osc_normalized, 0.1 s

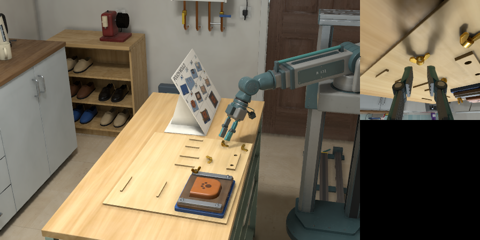R 379 -496 55, 36 -35 -87, 68 73 -1, 25. Base. Camera 2163 -218 996, -87 -23 -43, -25 97 -2

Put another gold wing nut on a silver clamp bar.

[0.001, -0.001, -0.025, 0.000, 0.000, 0.000, 0.48, 0.000, 0.000, 0.000]
